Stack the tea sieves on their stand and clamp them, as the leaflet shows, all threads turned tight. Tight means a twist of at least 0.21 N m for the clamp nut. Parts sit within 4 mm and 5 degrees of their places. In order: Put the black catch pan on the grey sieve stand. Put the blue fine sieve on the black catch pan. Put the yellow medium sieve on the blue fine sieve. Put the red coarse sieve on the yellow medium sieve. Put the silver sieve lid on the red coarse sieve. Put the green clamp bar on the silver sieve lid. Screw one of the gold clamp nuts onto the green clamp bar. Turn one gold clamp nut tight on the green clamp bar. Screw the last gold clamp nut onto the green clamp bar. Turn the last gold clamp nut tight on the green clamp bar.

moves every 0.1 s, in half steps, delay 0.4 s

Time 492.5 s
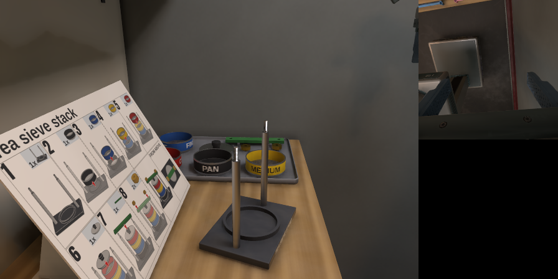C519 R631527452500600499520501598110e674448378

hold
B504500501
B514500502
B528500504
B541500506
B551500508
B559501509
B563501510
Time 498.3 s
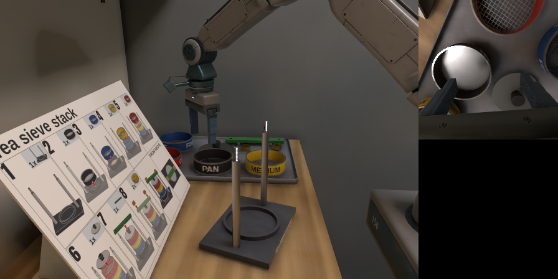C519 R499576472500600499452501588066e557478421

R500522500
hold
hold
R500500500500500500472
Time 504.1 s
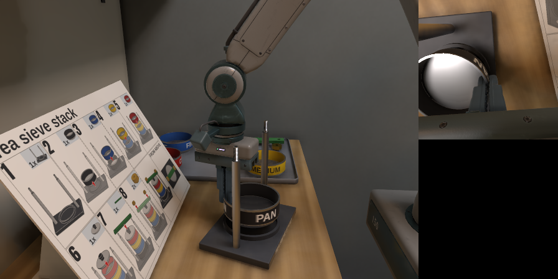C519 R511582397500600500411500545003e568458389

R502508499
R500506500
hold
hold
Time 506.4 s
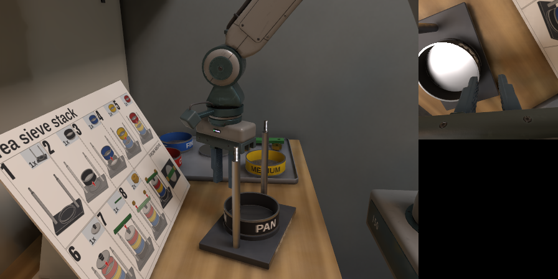C519 R510574406500600500429500571028e572456390

R483502569500538500500
R485502568500538500500
R485502565500538500500
R485502565500540500500
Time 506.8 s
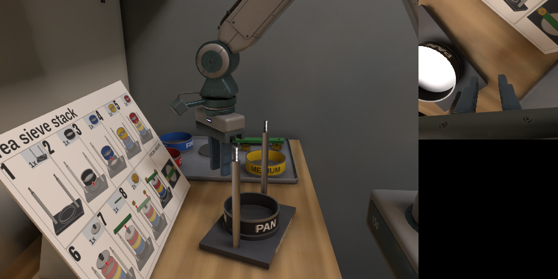C519 R508573418500600500452500588028e569458394

R485502565503540501500
R488502566503538501500
R486502567500538500500
R486502569500538500500
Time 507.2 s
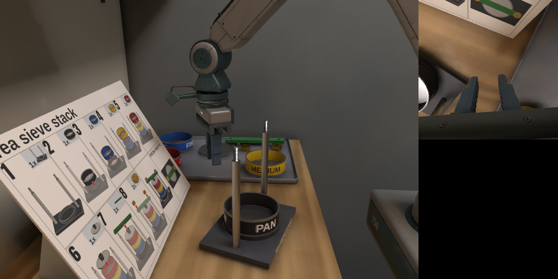C519 R505573432500600499479501598028e564462399

R485504572500538500500
R487502571500538500500
R485502572501540502500
R485502572501540502500
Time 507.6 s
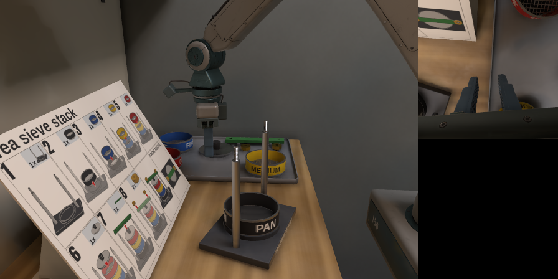C519 R502574446500600500508500600028e559467404

R484502570500538500500
R485502572500538500500
R483502573500538500500
R483502573501538502500
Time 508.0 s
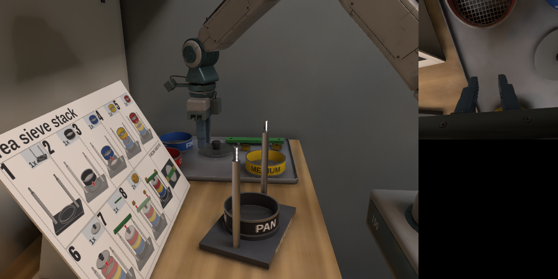C519 R499574461500600500536500593028e554474410

R483504573503538501500
R483504576502540499500
R481502577500538500500
R480502580501538502500
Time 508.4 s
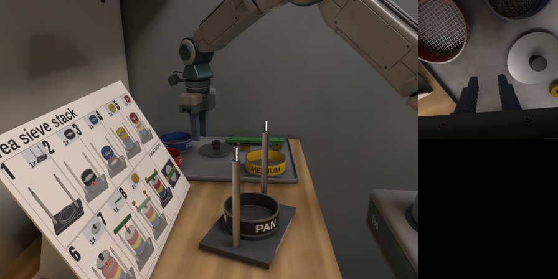C519 R495574476500600499560500580028e549483418

R481502577501536502500
R481502565500530500500
R483502550500522500500
R488500531501514502500
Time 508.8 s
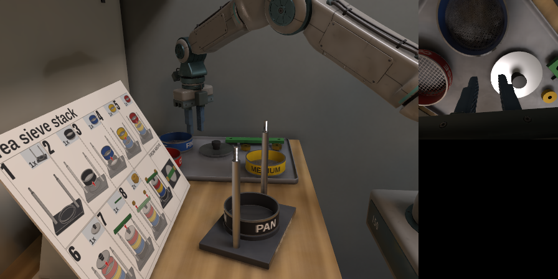C519 R492575492500600500580500560028e545497428

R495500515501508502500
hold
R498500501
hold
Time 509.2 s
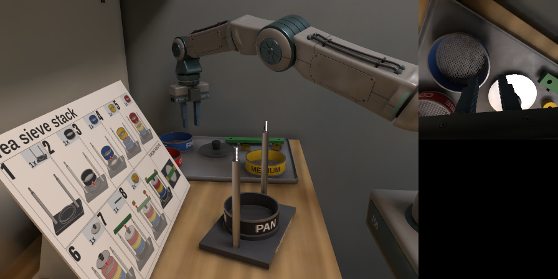C519 R488575505501600500591500542028e544515438

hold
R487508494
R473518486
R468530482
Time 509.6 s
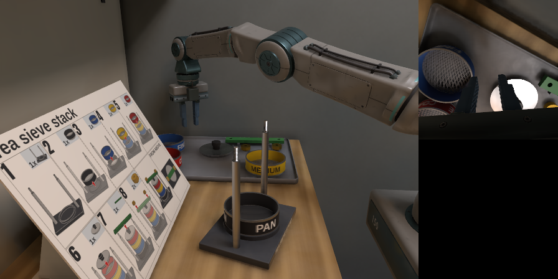C519 R488575506500600500592500540028e544516439

R474534483
R485538490
R495538499
R501536502
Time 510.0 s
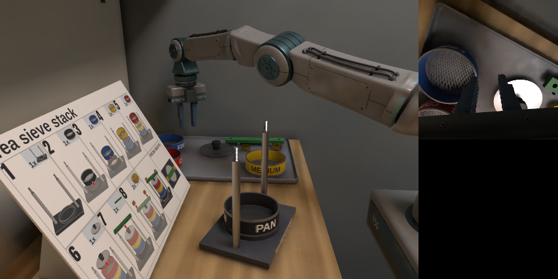C519 R484578505500600500592500540028e542521439

R500530500
R500518500
R500506500
hold
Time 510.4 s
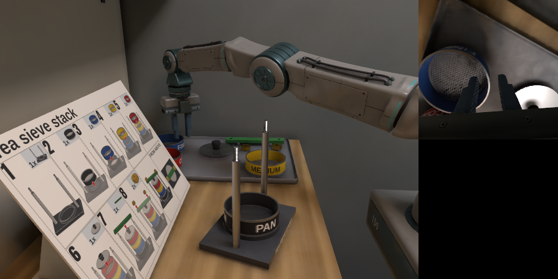C519 R482586503500600500592500540028e541524438

R500498500500500500472
hold
hold
hold
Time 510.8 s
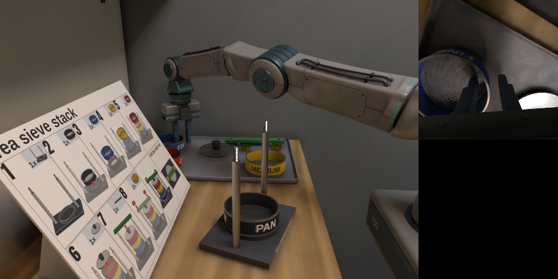C519 R482589503500600500592500540028e541525438

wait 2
R511478498500498500500
R524456497500494500500
R551442495500486500500
R575448490500478500500
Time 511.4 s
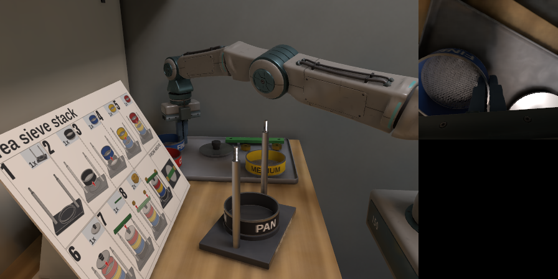C519 R482589503500600500592500540004e541525438

R594458481500470500500
R600466472500464500500
R589476462499462498500
R570480453499462498500
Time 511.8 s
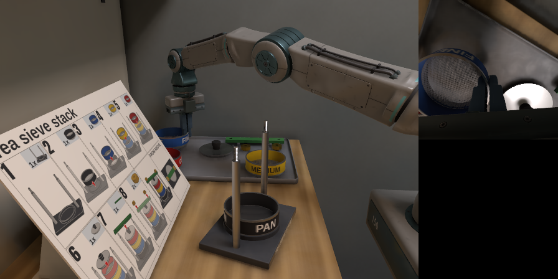C519 R489581502500600500588500547004e545505434

R539482441499462498500
R516482430499462498500
R493486418499462498500
R481488414500462500500
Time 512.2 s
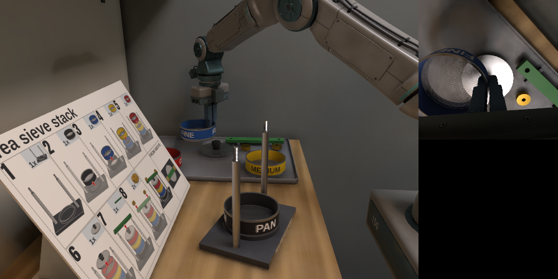C519 R508574496500600500573500568004e555484426

R477490411498462501500
R482492413498462501500
R491494415499462498500
R498496415499462498500
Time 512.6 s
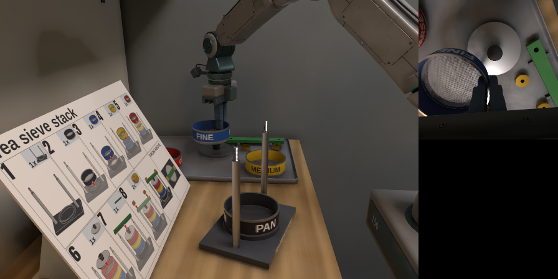C519 R510571480500600501552499586004e559474417

R502498417498462501500
R504500418498460501500
R503502416500460500500
R500502414499462498500
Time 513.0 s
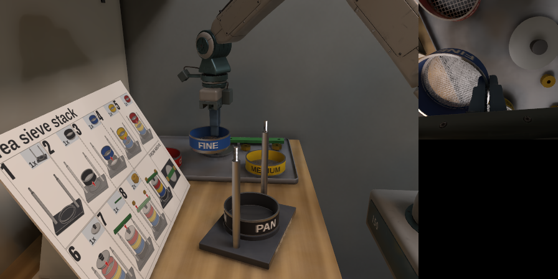C519 R507570462500600501526499597004e562467408

R496502416499462498500
R494504417498462501500
R494506417498462501500
R493504418500462500500
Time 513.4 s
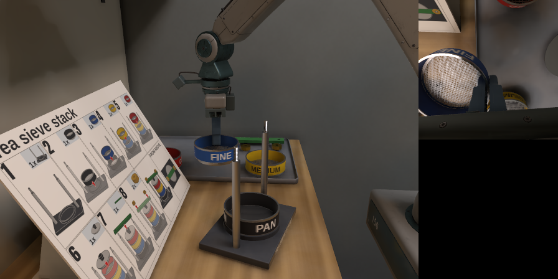C519 R507570444500600501497499600004e566462401

R495504421499462498500
R497504425499462498500
R503504431498462501500
R505504434498460501500
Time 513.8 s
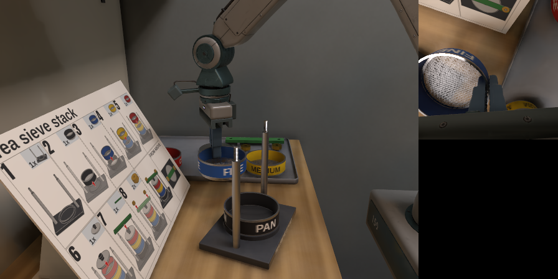C519 R506571427500600500469500595004e568459395

R512502442500462500500
R516500449499462498500
R517496455499462498500
R517494462500462500500
